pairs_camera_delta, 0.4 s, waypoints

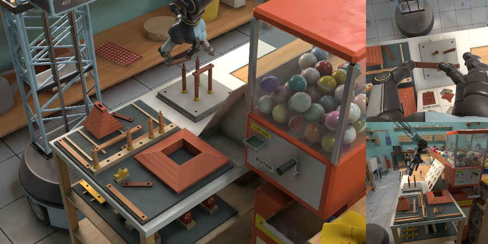R -9 -217 1868, -17 50 85, 87 -33 37, 58, tips 0 -42 176, 30 94 177, 0 39 178, -30 108 170. Camera 2041, -2 -79 -62

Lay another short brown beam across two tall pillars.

position x=+36 y=-32 z=+70 rotation rx=-0.1 ry=-9.3 rz=-6.9 grip=-15 thumb thumb_x=+0 thumb_y=+13 thumb_z=-3 index index_x=+0 index_y=+0 index_z=+0 middle middle_x=+0 middle_y=-19 middle_z=-5 ring ring_x=+0 ring_y=+0 ring_z=+0
